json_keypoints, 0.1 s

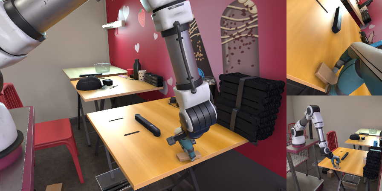R 819 -176 16, 31 -5 -95, 24 97 3, 17, tips 15 24 125, 15 69 126, 7 44 74, -10 40 66. Camera 424 -590 399, 45 84 -30, 88 -48 -1
{"arm": {"points": [781.8, -169.7, 130.4, 814.5, -193.8, 15.9, 823.4, -157.8, 16.9], "thumb": [14.8, 24.2, 124.6], "index": [15.3, 68.8, 125.6], "middle": [6.6, 43.6, 74.2], "ring": [-10.1, 40.0, 66.0]}}

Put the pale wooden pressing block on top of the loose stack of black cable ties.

{"arm": {"points": [781.8, -169.8, 130.4, 816.5, -185.5, 16.2, 821.4, -166.1, 16.7], "thumb": [16.3, 37.6, 121.1], "index": [16.8, 56.0, 122.0], "middle": [6.6, 43.6, 71.2], "ring": [-10.2, 40.0, 63.1]}}
